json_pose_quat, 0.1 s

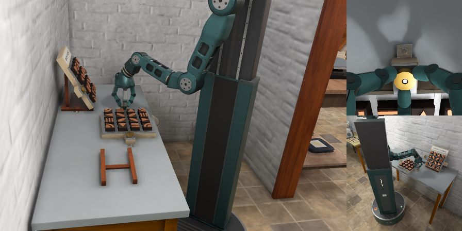R 80 -432 46, 0 0 -100, -19 98 0, 25, tips 0 -20 152, 18 11 153, -18 11 153. Base. Camera 1215 411 637, -81 -41 -41, -49 87 9
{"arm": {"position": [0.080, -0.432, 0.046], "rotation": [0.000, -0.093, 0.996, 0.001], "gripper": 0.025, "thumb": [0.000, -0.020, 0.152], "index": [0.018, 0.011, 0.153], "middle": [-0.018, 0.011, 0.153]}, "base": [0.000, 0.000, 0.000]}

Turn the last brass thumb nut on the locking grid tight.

{"arm": {"position": [0.081, -0.430, 0.048], "rotation": [0.000, -0.091, 0.996, 0.003], "gripper": 0.026, "thumb": [0.000, -0.021, 0.151], "index": [0.019, 0.011, 0.152], "middle": [-0.019, 0.012, 0.152]}}
